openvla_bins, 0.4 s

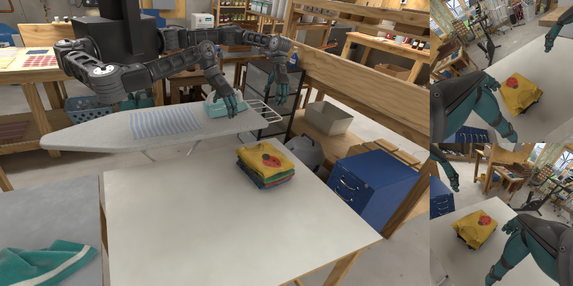R 39 -146 987, -1 71 70, 66 53 -53, 96, tips 15 -12 123, 21 105 124, 4 106 125, -13 107 121. L 252 -209 1089, -24 77 59, -29 -64 72, 96, tips 15 12 123, 21 -106 124, 4 -106 125, -12 -107 122. Base. Camera 740, 5 -82 -57

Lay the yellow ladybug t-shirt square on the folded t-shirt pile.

done
